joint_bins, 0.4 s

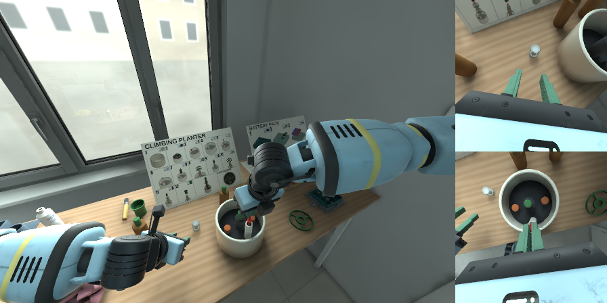R joints 136 26 -112 111 -88 64 61, 479 -65 187, 23 10 -97, 40 -92 0, 5. L joints 101 49 -102 133 -151 70 82, 459 149 84, 61 -18 -77, -28 -96 1, 38. Torso joints 433. Base. Camera 190 0 567, 86 0 -52, 0 -100 0

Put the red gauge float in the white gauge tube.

117 126 122 128 113 121 135 0 128 128 128 128 128 128 128 88 128 128 128 128
